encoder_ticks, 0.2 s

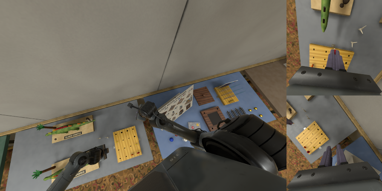R joints -13 9 -33 131 20 -99 150, 325 -68 320, 21 21 -95, 70 -71 0, 18. L joints 29 58 -80 106 -51 -39 15, 262 287 125, 0 0 -100, 96 -28 0, 4. Torso joints 707. Base. Camera 206 -31 995, 30 -20 -93, -56 -83 0
1899,2145,1667,3536,2279,925,3755,18,2378,2708,1135,3259,1470,1605,2214,4,707,0,0,2048

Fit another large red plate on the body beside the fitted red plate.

1899,2146,1667,3536,2279,925,3757,18,2384,2790,1155,3278,1474,1664,2180,0,707,0,0,2048
